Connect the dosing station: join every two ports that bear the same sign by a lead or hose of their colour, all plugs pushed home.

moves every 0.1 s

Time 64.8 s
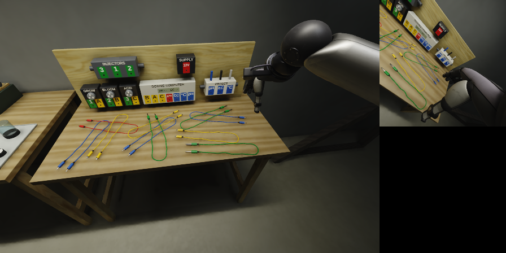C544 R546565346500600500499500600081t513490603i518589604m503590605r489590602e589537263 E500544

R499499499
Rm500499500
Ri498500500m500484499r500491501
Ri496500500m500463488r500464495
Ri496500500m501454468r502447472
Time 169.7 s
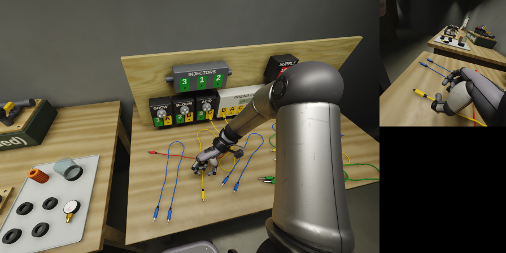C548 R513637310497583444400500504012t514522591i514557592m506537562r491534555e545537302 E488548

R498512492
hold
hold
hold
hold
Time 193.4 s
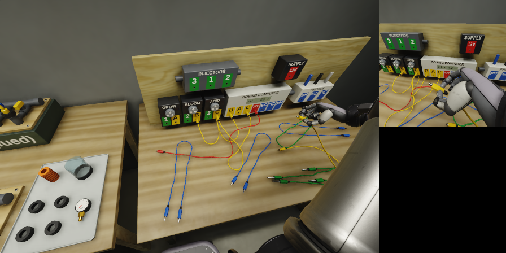C548 R597596345426567501502500600002t514528590i515547592m506538552r491537547e575535287 E488548

hold
R503501500
hold
hold
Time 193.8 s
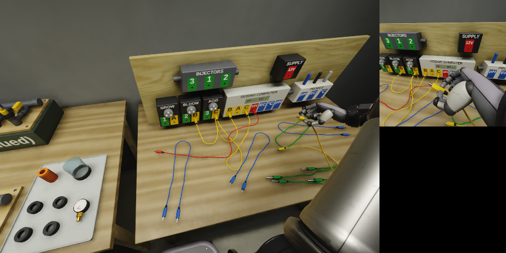C548 R596597345425567501502500600002t514528590i515547592m506538552r491537547e574535287 E488548

hold
hold
hold
Rt501514493i503486491
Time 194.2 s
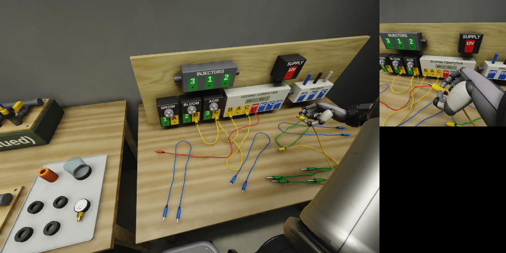C548 R597597345425567501502500600002t514528590i515547592m506538552r491537547e574535287 E488548

R497498501
R489499510503504504500
R477501522507508508500
R464503533511513513500
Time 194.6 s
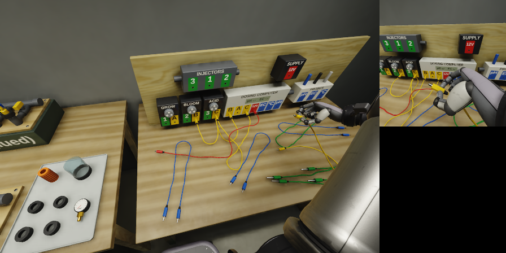C548 R594597348423564506506498600002t513528590i516547592m506538552r491537547e574534287 E488548

R454504540514516516500
R446505540515518517500
R440507535515520516500t501516491i503484488
R435509525514521514500t502518490i504482487
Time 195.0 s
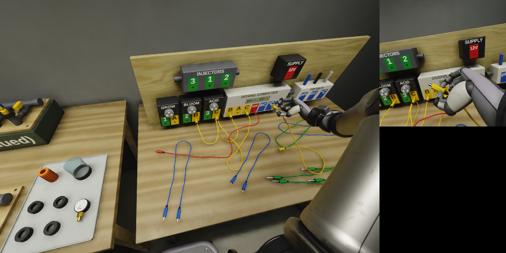C548 R577598362416545531527484595002t513528590i516547592m506538552r491537547e572533287 E488548

R431511514511523512500t502520488i504481485
R429513502507524509500t503522486i504479483
R428516492502525506500t503519489i504482486
R429518483498526504500t503514493i503485490m500500499r500500499
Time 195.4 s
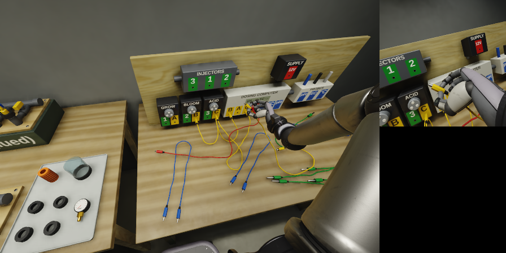C548 R554602366424531557553480582002t512528590i516546592m506538552r491537547e569531287 E488548

R431520477494527502500t502511494i502488492
R434522473490527500500
R436524472487526498500t503513493i503486491e443498521
R436526472483526497500t503516491i503484489m500500501r500500501
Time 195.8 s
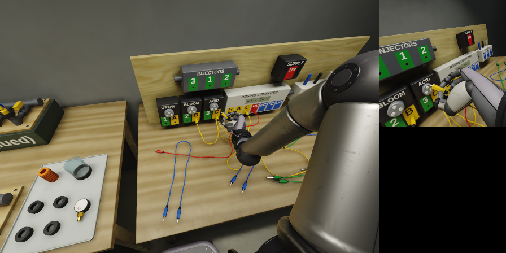C548 R532609358444536575576487563002t512528590i516546592m506538552r491537546e555529293 E488548

R436527473480526497500t503518490i503483487
R436527475477525497500t504520488i505481485
R438528477476524498500t504522486i505479483
R439528481474523499500t505523485i505479482
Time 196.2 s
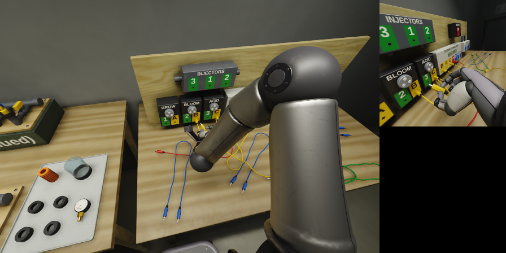C548 R512618350468556577591496541002t512528590i516546592m506538553r491537547e534531297 E488548

R441529485472522499500
R445530494470520500500
R451530504470516500500
R464528518474510500500
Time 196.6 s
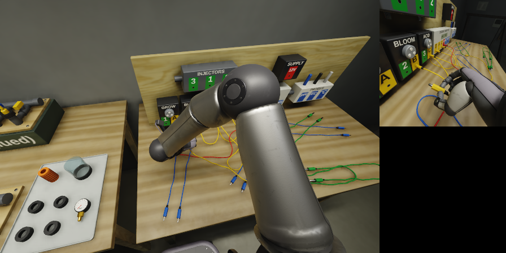C548 R493629347486579560598504518002t512528591i516546592m506538553r491537547e522540302 E488548

R478523527480505500500
R490515523487501500500
R497507513494500500500
Rt504521486i505479483
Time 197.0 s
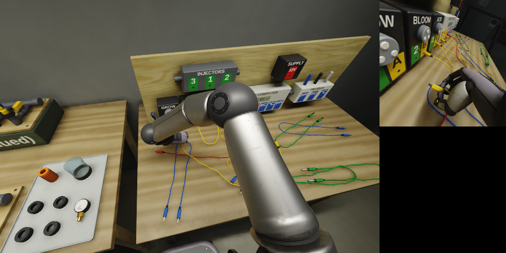C548 R488636354488589544599507512002t512528591i516546592m506538553r491537547e520549306 E488548

Rt503517490i504483487m500500499r500500499
Rt502513493i503486490
R500499500t502511494i503488492
hold
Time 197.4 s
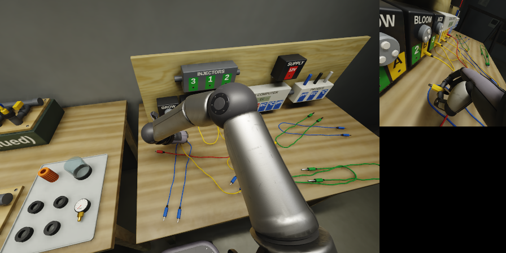C548 R488636354488589544599507512002t512528590i515546592m506538552r491537546e520549306 E488548

R498499506500500498500m500500501
R495500515500501496500
R493502523500502495500
R493502527500502495500
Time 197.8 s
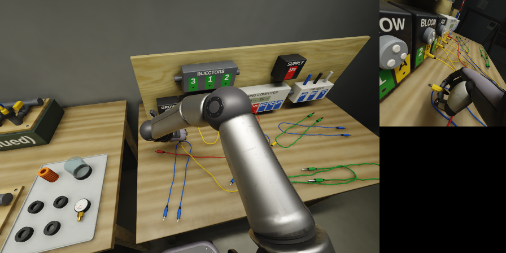C548 R486637358492589544599504511002t512528590i515546592m506538553r491537546e517552307 E488548

R494502526500501496500
R495501524
R496501517
R497500510501500499500
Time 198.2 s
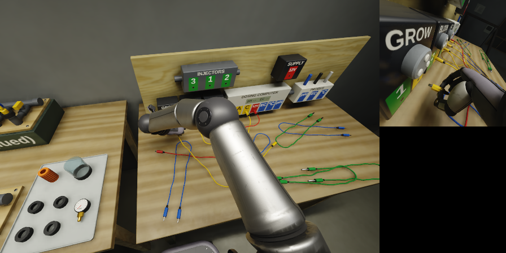C548 R485637366495590544599500510002t512528590i515546592m506538553r491537546e514559307 E488548

hold
hold
hold
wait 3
R500500498
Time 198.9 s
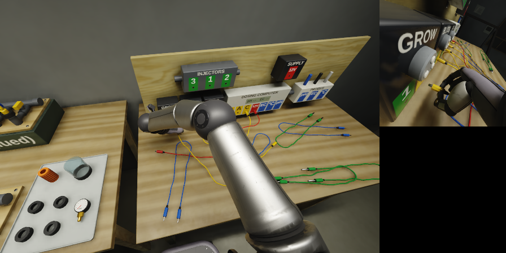C548 R484638368496589544599499510002t512528590i515546592m506538553r491537546e513560307 E488548

hold
hold
hold
R499498503501501500500
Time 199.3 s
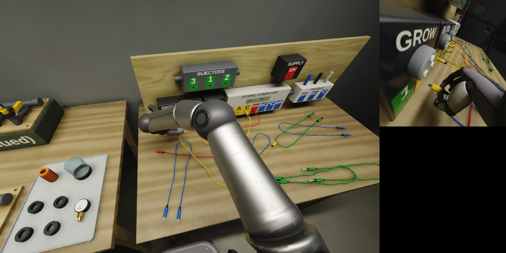C548 R485638368496589544599499510002t512528590i515546592m506538553r491537546e513560307 E488548

R499498507
R498499509501501501500
R498499509
R498499508
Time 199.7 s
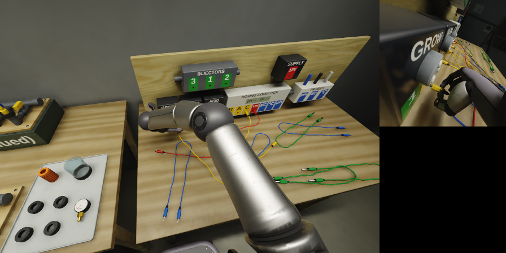C548 R484638370496589545600500509002t512528590i515546592m506538553r491537546e512562307 E488548

R498499506
R498499506501500500500
R497499506502500500500
R496499506504500500500
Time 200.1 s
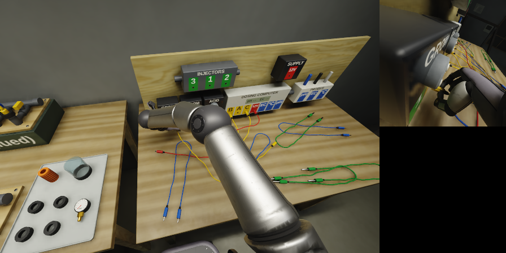C548 R483638373496589546600500509002t512528590i515546592m506538553r491537546e511564307 E488548

R496499506505500500500t502512494i503487491r500500501
R495500507t503515493i504485489
R494500509503500500500t503517491i504483487
R495499510t504518490i504481485
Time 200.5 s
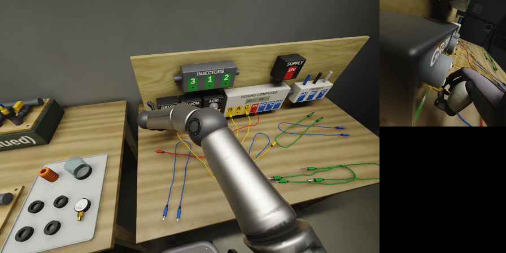C548 R482638375496587550600500509001t511529590i515547592m506538553r491537547e509566308 E488548

R496498511t505520488i505479483
R497498509t505521487i505477481
R498499508i505477480
R497500506t508521487i505478482
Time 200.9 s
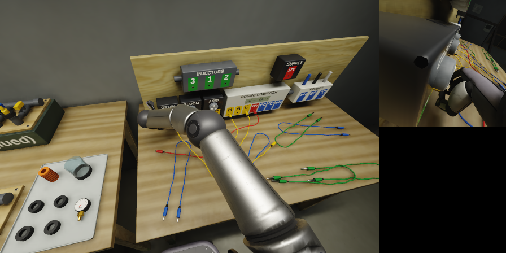C548 R482638377496587550600500509001t509530589i515548593m506538553r491537547e509567308 E488548

R496501506
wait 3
R497501504
R498500502t506516491i504482487
R500499500t502506497i501493496
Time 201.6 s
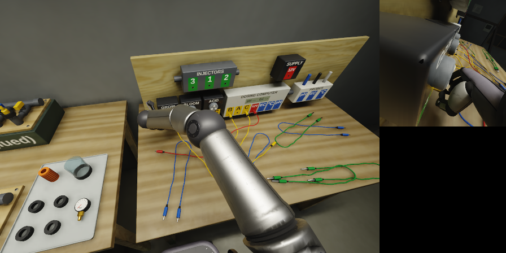C548 R482638376496586550600500509001t509530589i515548593m506538553r491537547e509567308 E488548

R500499498t500499500i500501500
R500499498t500498500i500502500
R501498497t500496500i500503500
R502490493t500495500i500503500
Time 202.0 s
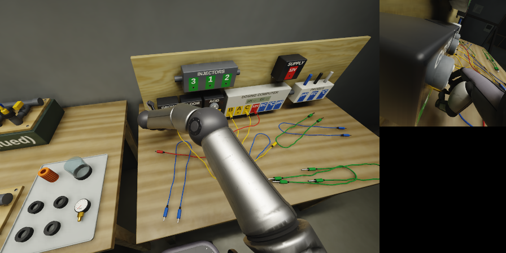C548 R483637375496586550600500509004t509527589i515551593m506538553r491537547e510565307 E488548

R503481486t501496500i499505499m500499503r500499502
R505477473502500500500t503495501i499507499m500499506r500499504
R508477460504500500500t503497501i499505499m500498506r500499504
R511479445507500501500t503498501i500502500m500500505r500499504
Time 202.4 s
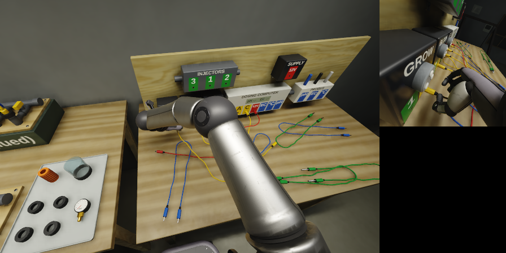C548 R484631368495585552600500509012t512522590i514557592m506537558r492536550e514555306 E488548

R513479437508500501500m500500504r500499504
R513481438508500501500
R511484447507500500500t501500500r500499503
R507490465
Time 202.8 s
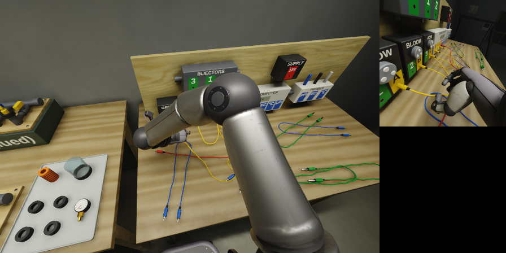C548 R488625349494580560600500510013t514521590i514557592m506537562r492534555e518541301 E488548

hold
hold
hold
hold
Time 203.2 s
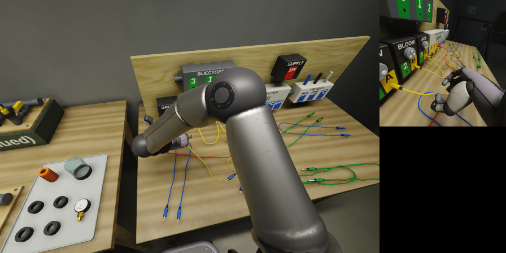C548 R489624344494579561600500509013t514522590i514557592m506537562r492534556e518539300 E488548

R514497499503506500500
R531495500505511500500
R552493500508518500500
R565492501508523500500
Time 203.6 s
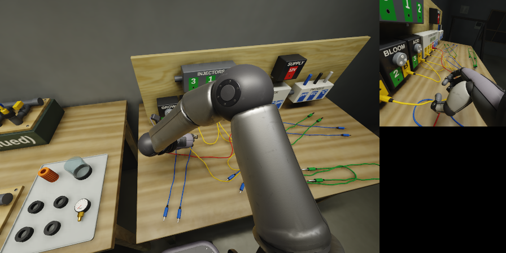C548 R498622345501576565600500499013t514522590i514557592m506537562r492534556e521537300 E488548

R573493501508526499500
R576495501507527499500
R577498501505528498500
R578501502502528499500
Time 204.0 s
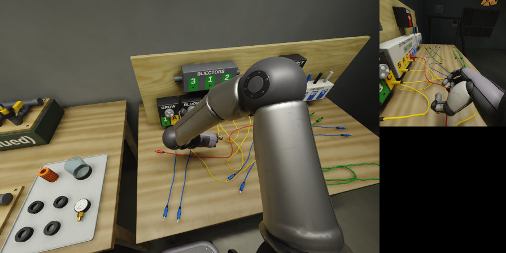C548 R524621346522570568595500469013t514522590i514557592m506537562r492534556e532535300 E488548

R577503502500528500500
R577506503498527501500
R577509503496527502500
R577512503495527503500
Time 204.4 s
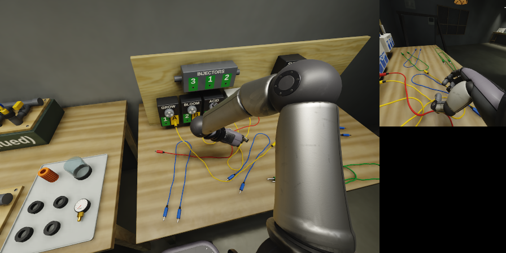C548 R550622347541572556580500440013t514522590i514557592m506537562r492534556e546537301 E488548

R577515503494527505500
R576517503493526507500
R572520504493524509500
R564524504494521509500
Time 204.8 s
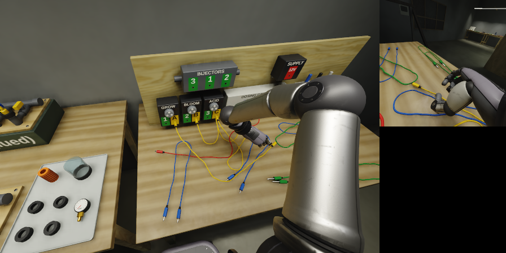C548 R576629347550579536558500419013t514522590i514557592m506537562r492534556e560544302 E488548

R549528505496514506500
R532529505498508503500
R516521504
R506511502
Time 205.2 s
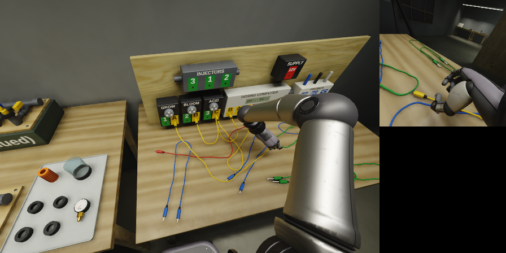C548 R590638349549583526547500412013t514522590i514557592m506537562r492534556e565554304 E488548

hold
hold
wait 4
R498498500
hold
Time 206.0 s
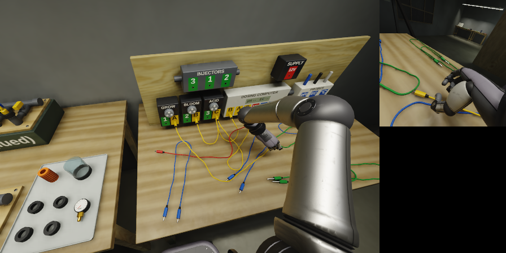C548 R590639349549583526547500412013t514522590i514557592m506537562r492534556e565555304 E488548

hold
hold
R510506502500493500500
R520513506500487500500
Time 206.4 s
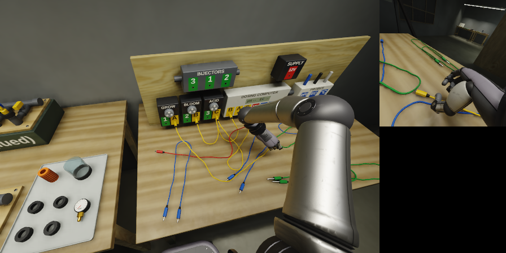C548 R592640350548583528550500414013t514522590i514557592m506537562r492534556e565555304 E488548

R525519507500484500500
R523520507501486500500
R516518506501491500500
R509516504
